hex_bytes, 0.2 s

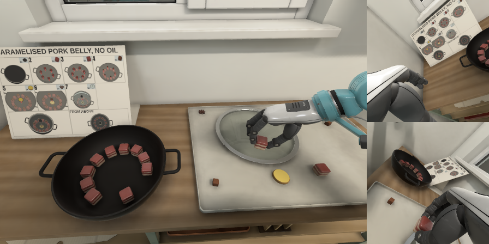R 200 320 286, -18 98 7, -92 -20 33, 24, tips 15 26 124, 21 64 125, 4 66 125. L -414 173 15, 0 100 0, 43 0 -90, 96, tips 15 12 123, 21 -106 124, 4 -106 125. Base. Head -26 42. Camera 437, 0 66 75, 100 0 0

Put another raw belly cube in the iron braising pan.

8FFA1B8697ED8A5525E81800800800800800800800800800800800800800800800000800800800800800800800800800800800800800800
